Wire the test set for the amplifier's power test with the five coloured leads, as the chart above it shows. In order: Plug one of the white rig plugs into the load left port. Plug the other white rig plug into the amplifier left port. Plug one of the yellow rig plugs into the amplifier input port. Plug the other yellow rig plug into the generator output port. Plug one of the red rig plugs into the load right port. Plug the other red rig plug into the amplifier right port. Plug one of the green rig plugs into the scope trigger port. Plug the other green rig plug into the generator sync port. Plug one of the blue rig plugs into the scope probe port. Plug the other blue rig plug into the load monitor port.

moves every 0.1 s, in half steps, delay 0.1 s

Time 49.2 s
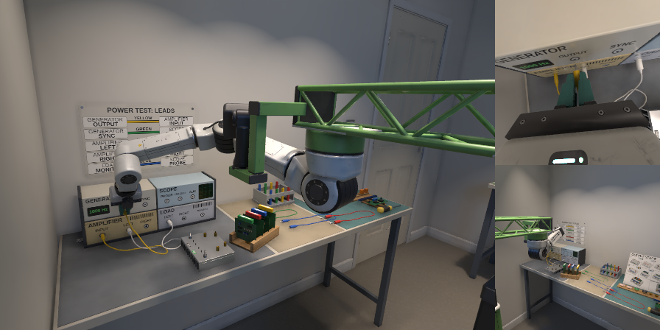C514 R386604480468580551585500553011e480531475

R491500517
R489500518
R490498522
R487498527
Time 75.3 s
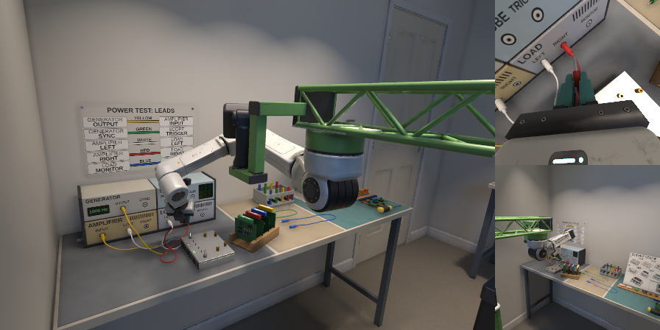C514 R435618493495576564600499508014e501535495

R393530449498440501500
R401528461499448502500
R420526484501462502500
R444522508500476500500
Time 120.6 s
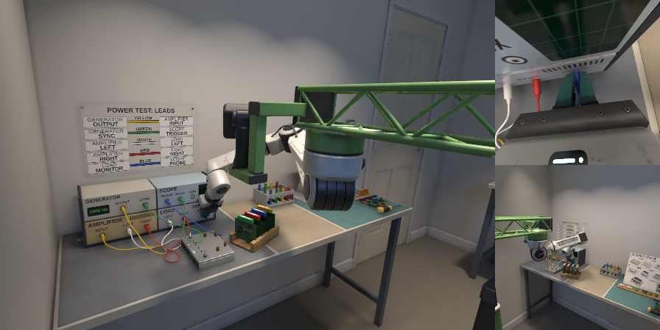C514 R451626528467579552585500553019e540535508

R499500498500500500500
hold
hold
R506492492500500500515
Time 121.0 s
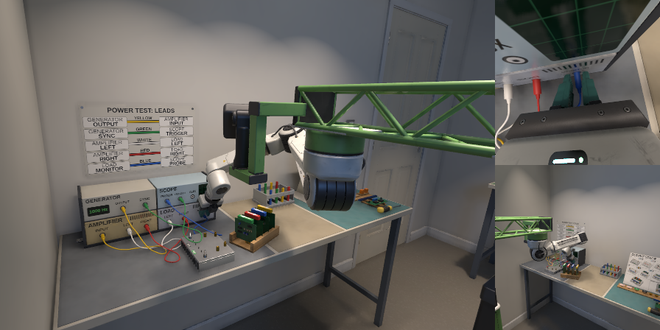C514 R451626528467579552585500553021e539535508

R513486480
R521474465
R528464454500500500539
R534450446
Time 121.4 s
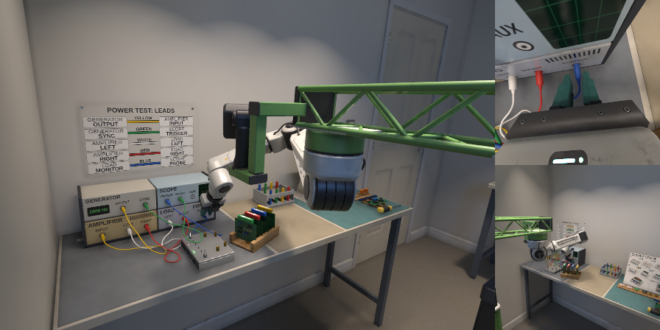C514 R454622523467579552585500553026e541533507

R535442443e538470493
R533424444e553486497
R532408447e560494497
R531400449e555490494
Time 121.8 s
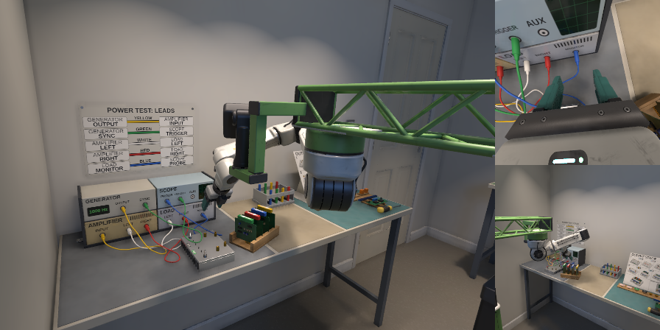C514 R462608511467578552585500553060e550527506

R528404454e546494494
R523424466e531492493
R515450479
R505474490
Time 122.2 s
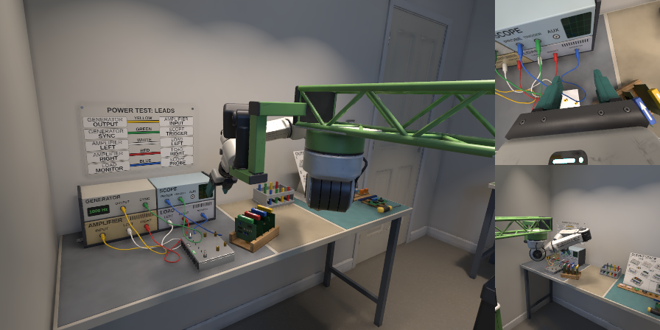C514 R467590502467578552585500553060e560525504

hold
hold
hold
hold
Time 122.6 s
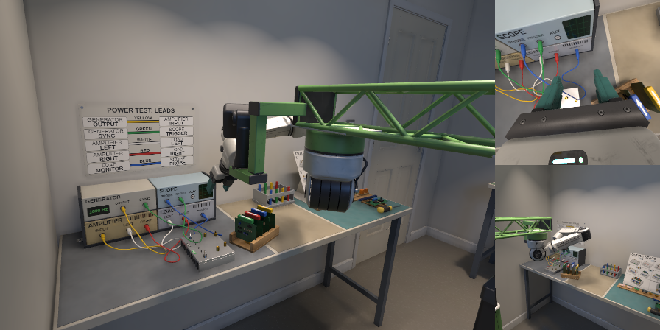C514 R468588502467579552585500553060e561523504

hold
hold
hold
hold
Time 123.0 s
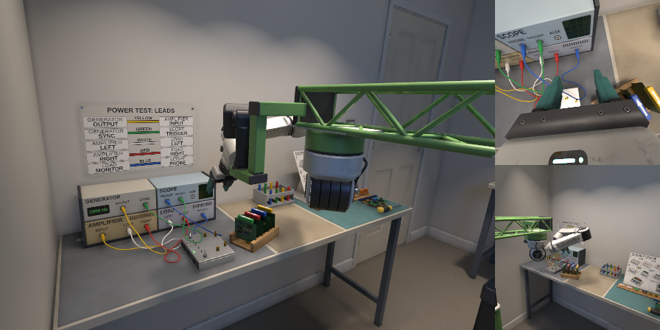C514 R467588502467579552585500553060e561523504

hold
hold
hold
hold
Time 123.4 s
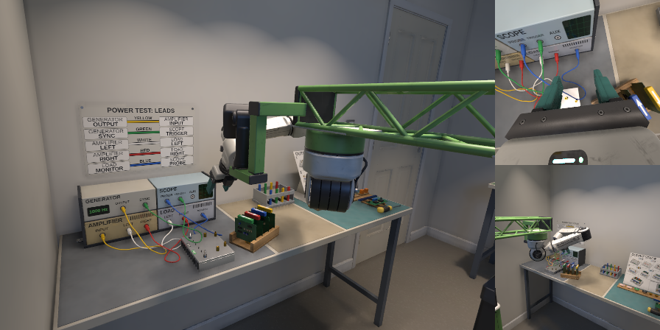C514 R467588502467579552585500553060e561523504

done
